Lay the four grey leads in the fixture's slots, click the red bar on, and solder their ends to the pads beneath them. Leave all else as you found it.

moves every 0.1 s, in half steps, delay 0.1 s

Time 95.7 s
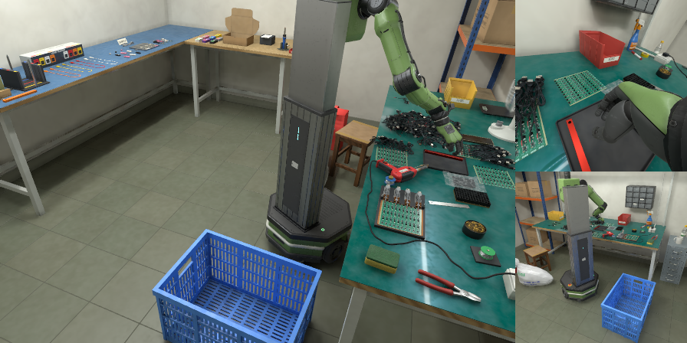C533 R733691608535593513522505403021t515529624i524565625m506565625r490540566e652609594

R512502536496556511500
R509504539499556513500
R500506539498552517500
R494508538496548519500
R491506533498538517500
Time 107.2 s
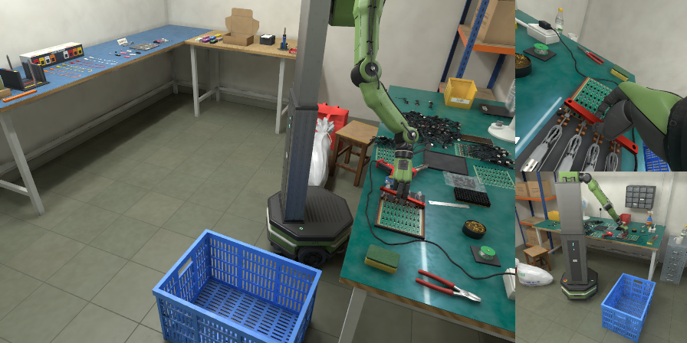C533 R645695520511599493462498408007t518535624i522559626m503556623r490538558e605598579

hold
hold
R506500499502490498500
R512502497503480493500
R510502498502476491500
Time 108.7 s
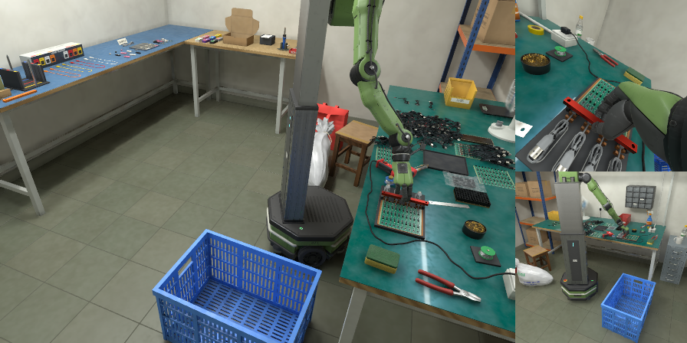C533 R647697520519598498478502402007t519535624i523559625m508556623r490538558e604598579

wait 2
R498512502
R497512503
R497512505
R495512505
hold
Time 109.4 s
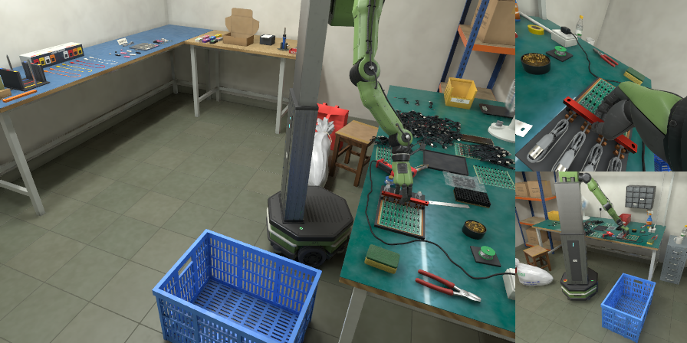C533 R647697520519598498478502402007t519535624i523559625m508557623r490538558e604598579

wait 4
R495512505502500502500
R493512508
R492512508
R492512508502500502500
R492512508
hold
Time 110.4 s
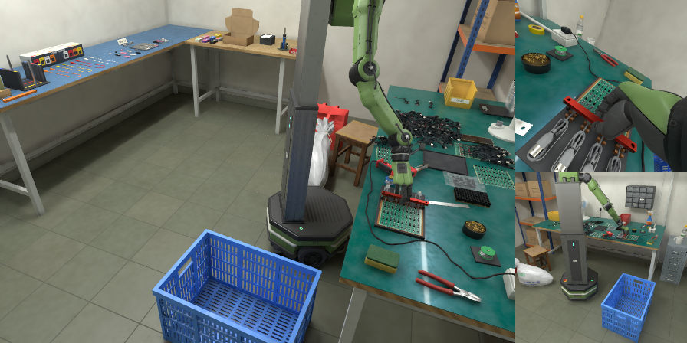C533 R646697520519598498479502402007t520536624i523560626m508557623r490538558e603598579

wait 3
R495508505
R495502505500500502500
R498496502
R502490498498500500500
R502490500
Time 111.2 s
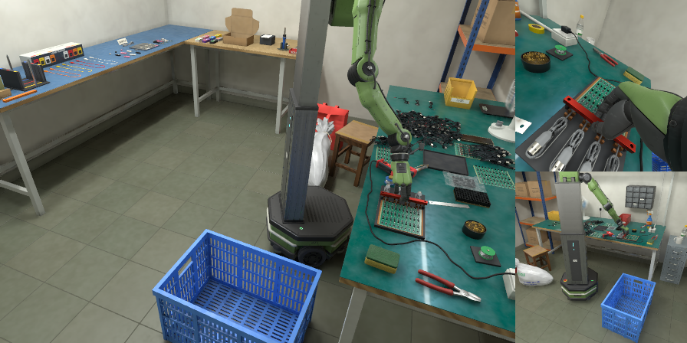C533 R646697520518598498479502402007t520536624i523560626m508557623r490538558e601597579

hold
hold
R502500500
hold
hold
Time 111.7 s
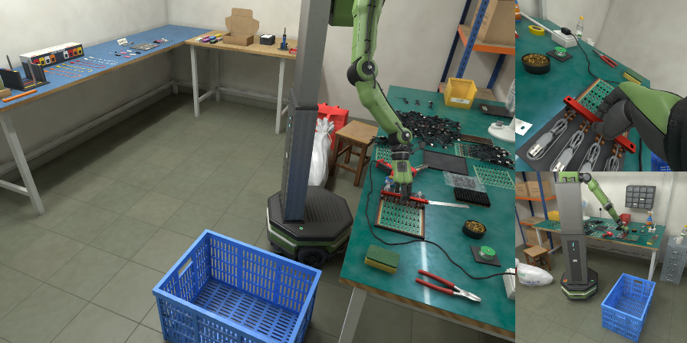C533 R646696520518598498479502402007t520536624i523560626m508557623r490538558e601597578

hold
R500500500499500504500
R500504500500500508500
hold
R500506500
R500506500
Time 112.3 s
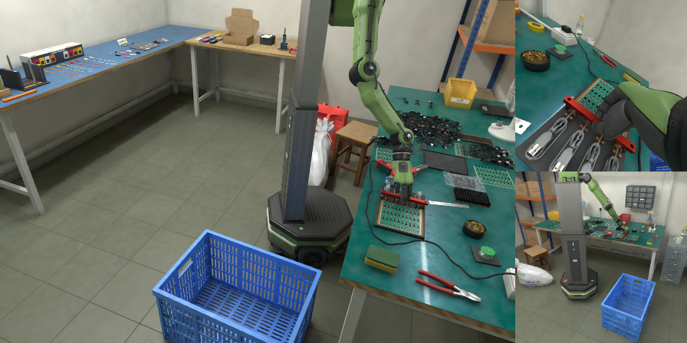C533 R646697520514599498479501402007t520536624i523560626m508557623r490538558e603598579

R500508502
R500508502502500500500
R502508500
hold
hold
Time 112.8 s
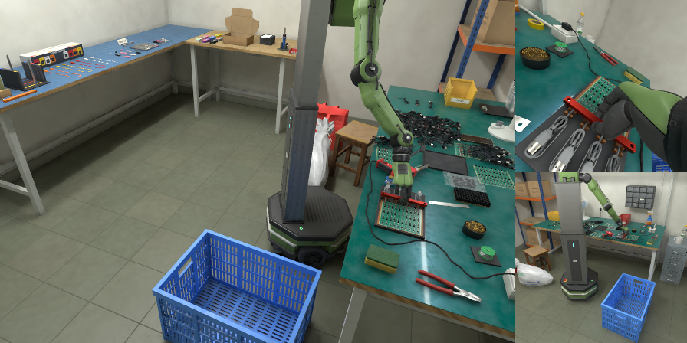C533 R646699520514599499479502402007t520536624i523559626m508557623r490538558e605599580

hold
hold
hold
R500508500t497518494i499490497m498495499r500502506
R500516500502500500500t501536482i498481492m497486494r500503504
R500520500504500499500t504550466i496473486m497480488r500502500
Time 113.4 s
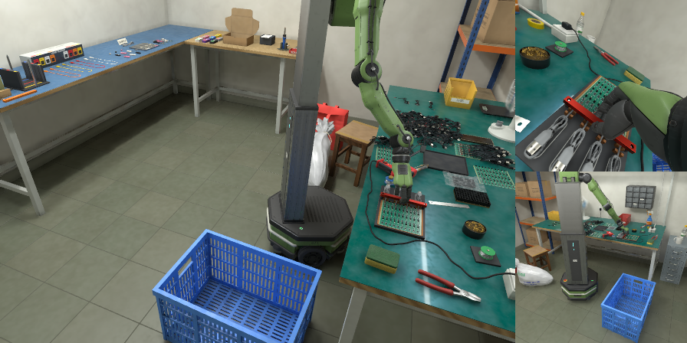C533 R646699520515599499479502402008t519535624i523559626m507557623r490538560e606599580

R500524500
R500528500504500499500t504549467m499480488r500500497
R500528502t504549467r500501497
R500524502504500501500m498482491
hold
